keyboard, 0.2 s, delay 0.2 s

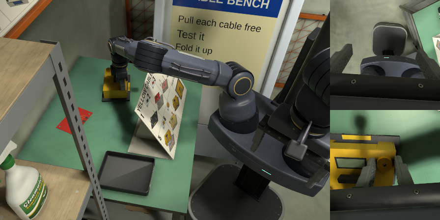R -164 904 969, 0 100 0, 20 0 -98, 32. L 252 477 299, 0 100 0, -75 0 66, 110. Base. Camera 987, 3 74 67, 100 -4 0

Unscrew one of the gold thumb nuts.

R> e2
